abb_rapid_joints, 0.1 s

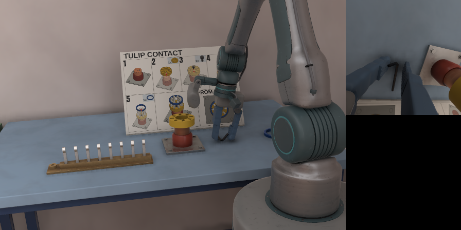R joints -7 17 129 18 34 -2, 432 94 22, 1 17 -98, 9 98 17, 33. Torso joints 69. Camera -712 408 491, 94 -14 -32, -16 -99 -4
MoveAbsJ [-7.3,16.6,128.5,17.7,34.1,-2.4], vmax, fine, tool0;
g_MoveTo 33.0;
Set_torso [68.8];

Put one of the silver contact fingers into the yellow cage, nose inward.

MoveAbsJ [-7.3,15.1,128.0,16.9,36.1,-1.3], vmax, fine, tool0;
